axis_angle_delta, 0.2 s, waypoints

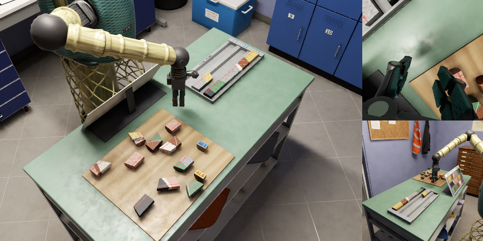R 646 -208 106, 0 1 -100, 50 -87 0, 53. Base. Camera 1223 -1081 1210, -35 54 -77, 84 54 0

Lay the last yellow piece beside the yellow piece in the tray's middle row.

position: -0.8 -6.2 0.0; rotation: -0.02 0.03 -1.00 13.0
base: 0.0 0.0 0.0
